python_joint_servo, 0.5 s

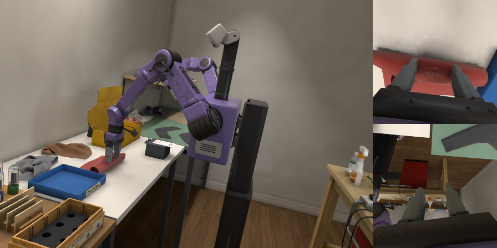R joints 154 34 -7 75 80 148 -91, 381 -513 298, -65 -4 -76, 22 -96 -14, 40. L joints 142 -13 12 106 15 -40 22, 472 123 59, 0 0 -100, 2 100 0, 66. Torso joints 709. Base. Camera -79 1309 554, 19 -96 -22, -96 -23 17
right.servo_j([2.680, 0.587, -0.115, 1.303, 1.398, 2.577, -1.590])
right.gripper.move(0.040)
left.servo_j([2.475, -0.233, 0.206, 1.846, 0.266, -0.699, 0.391])
left.gripper.move(0.066)
torso.move(0.709)
base.move(0.000, 0.000, 0.000)

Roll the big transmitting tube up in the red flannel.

right.servo_j([2.678, 0.586, -0.115, 1.301, 1.398, 2.577, -1.591])
left.servo_j([2.422, -0.230, 0.184, 1.742, 0.272, -0.761, 0.403])
